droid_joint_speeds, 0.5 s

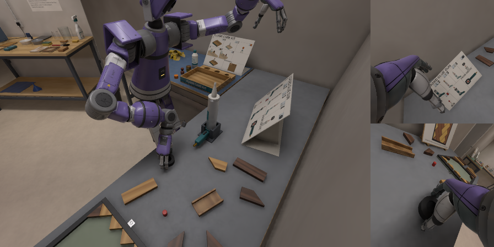R joints 78 55 -110 117 -152 90 -39, 363 -285 840, 0 0 -100, 49 -87 0, 84, tips 15 -3 124, 24 96 125, 7 96 125, -10 40 66. L joints 106 58 -42 99 74 -109 30, 464 321 1334, 0 0 -100, -100 0 0, 96, tips 15 12 123, 21 -106 124, 4 -106 125, -13 -107 122. Torso joints 508. Base. Camera 789 -593 1546, -52 53 -67, 74 68 -3

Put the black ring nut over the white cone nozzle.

[0.00, 0.00, 0.00, 0.00, 0.00, 0.00, 0.00, 0.35, 0.000, 0.034, 0.000, 0.000, -0.026, 0.000, 0.000, -0.024, 0.000, 0.000, 0.000, -0.002, 0.00, 0.00, 0.00, 0.00, 0.00, 0.00, 0.00, 0.00, 0.000, 0.000, 0.000, 0.000, 0.000, 0.000, 0.000, 0.000, 0.000, 0.000, 0.000, 0.000, 0.000, 0.000, 0.000, 0.000]
